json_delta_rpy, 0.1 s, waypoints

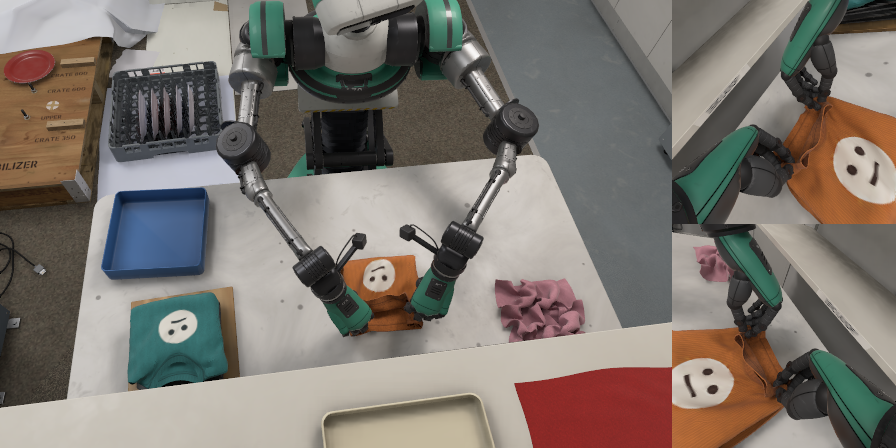R 693 -42 46, -29 4 -96, 75 63 -20, 0, tips 17 48 121, 25 58 126, 4 53 123, -12 51 121, -27 52 110. L 676 93 45, -27 -3 -96, -87 44 23, 0, tips 18 -47 121, 25 -58 126, 4 -50 123, -13 -49 122, -28 -51 109. Base. Camera 1116 -135 1093, -53 6 -85, 8 100 2

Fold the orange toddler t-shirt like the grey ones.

{"right": {"position": {"x": 4.0, "y": 0.3, "z": -2.6}, "rotation": {"roll": 0.2, "pitch": -0.4, "yaw": -0.3}, "thumb": {"thumb_x": 1.8, "thumb_y": 20.5, "thumb_z": -11.0}, "index": {"index_x": -5.4, "index_y": -18.9, "index_z": -8.2}, "middle": {"middle_x": 0.5, "middle_y": -4.5, "middle_z": -2.0}, "ring": {"ring_x": 0.0, "ring_y": 0.8, "ring_z": 0.0}}, "left": {"position": {"x": 1.7, "y": 0.4, "z": -2.5}, "thumb": {"thumb_x": 0.4, "thumb_y": -20.0, "thumb_z": -11.0}, "index": {"index_x": -4.8, "index_y": 19.1, "index_z": -8.4}, "middle": {"middle_x": 0.4, "middle_y": 3.5, "middle_z": -1.8}, "ring": {"ring_x": 0.0, "ring_y": -0.8, "ring_z": 0.0}, "little": {"little_x": 0.2, "little_y": -0.9, "little_z": 0.0}}, "base": {"forward": -0.7, "left": 0.2, "turn_left": 0.0}}
